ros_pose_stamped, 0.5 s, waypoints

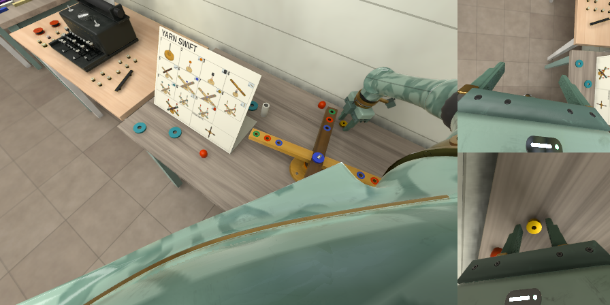R 341 -642 18, 1 0 -100, -94 34 -1, 48. L 419 383 333, 47 18 -86, 35 -94 -1, 110. Base. Camera 100 -25 638, 43 -18 -89, -39 -92 0
right_pose: {position: {x: 0.3411, y: -0.6419, z: 0.0179}, orientation: {x: -0.574, y: 0.819, z: -0.002, w: 0.003}}
right_gripper: {position: 0.0475}
left_pose: {position: {x: 0.4188, y: 0.3829, z: 0.3327}, orientation: {x: -0.950, y: -0.171, z: -0.256, w: 0.049}}
left_gripper: {position: 0.1100}
base: {forward: 0.0000, left: 0.0000, turn_left: 0.000}

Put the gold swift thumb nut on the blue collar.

right_pose: {position: {x: 0.3406, y: -0.6418, z: 0.0149}, orientation: {x: -0.575, y: 0.818, z: 0.000, w: 0.003}}
right_gripper: {position: 0.0075}
left_pose: {position: {x: 0.4188, y: 0.3836, z: 0.3332}, orientation: {x: -0.950, y: -0.171, z: -0.256, w: 0.049}}
base: {forward: 0.0000, left: 0.0002, turn_left: 0.000}
